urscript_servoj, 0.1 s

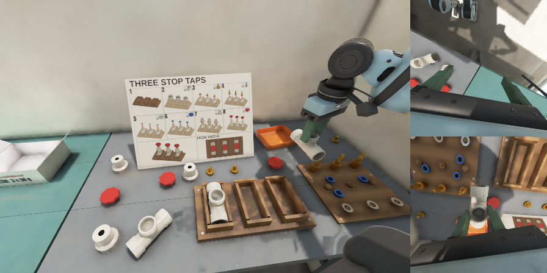R joints 139 78 -93 106 96 -102 24, 449 -458 952, 1 -1 -100, -7 100 -2, 39. L joints 140 64 -80 134 -66 103 -106, 349 260 995, 0 0 -100, 0 100 0, 110. Torso joints 333. Base. Camera 218 -33 1245, 73 -29 -62, -37 -93 0
servoj([2.4346, 1.3637, -1.6300, 1.8508, 1.6807, -1.7814, 0.4231]) # right
rq_move(164) # right
servoj([2.4434, 1.1152, -1.3927, 2.3410, -1.1433, 1.7937, -1.8554]) # left
rq_move(0) # left
set_torso([0.333])
set_base([0.000, 0.000, 0.0000])

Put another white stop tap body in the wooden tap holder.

servoj([2.4243, 1.3762, -1.5984, 2.0304, 1.7346, -1.7776, 0.6242]) # right
rq_move(255) # right
servoj([2.4442, 1.1139, -1.3931, 2.3407, -1.1436, 1.7939, -1.8537]) # left
set_base([0.000, 0.000, 0.0001])
